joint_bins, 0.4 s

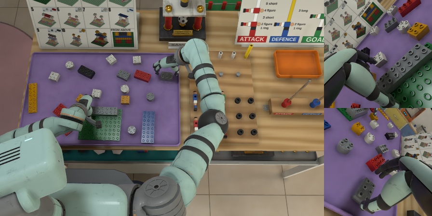R joints 56 43 -42 53 125 -87 -52, 575 -252 854, 0 1 -100, 13 99 1, 60, tips 13 3 104, 20 75 105, 6 75 105. L joints 37 23 -54 115 42 -115 105, 419 33 849, 3 -2 -100, -100 1 -3, 61, tips 13 10 103, 13 -89 104, 5 -37 63. Torso joints 272. Base. Camera 19 -237 1949, 35 0 -94, 1 -100 0

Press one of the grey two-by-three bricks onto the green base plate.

128 117 129 106 126 128 110 186 128 130 128 128 127 128 128 127 128 129 165 131 145 137 174 93 126 128 117 122 128 139 122 128 128 128 128 128 128 128
